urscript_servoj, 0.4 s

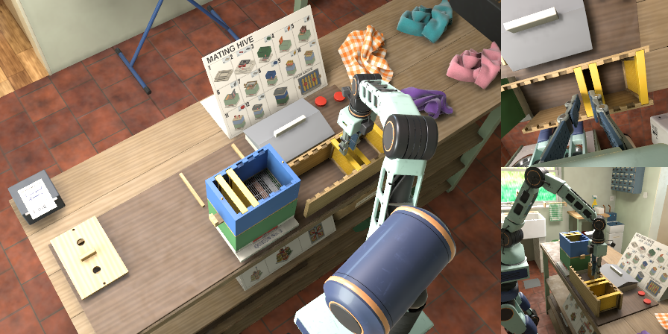R joints 44 26 10 103 -5 51 -32, 421 -277 1011, -1 1 -100, 1 -100 -1, 23. Torso joints 404. Base. Camera -152 502 2403, 42 -30 -86, -56 -83 2
servoj([0.7596, 0.4622, 0.1777, 1.8041, -0.0958, 0.8933, -0.5508])
rq_move(212)
set_torso([0.404])
set_base([0.000, 0.000, 0.0000])

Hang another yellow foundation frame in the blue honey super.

servoj([0.7582, 0.4585, 0.1773, 1.8156, -0.0966, 0.8776, -0.5486])
set_base([0.000, 0.000, -0.0001])
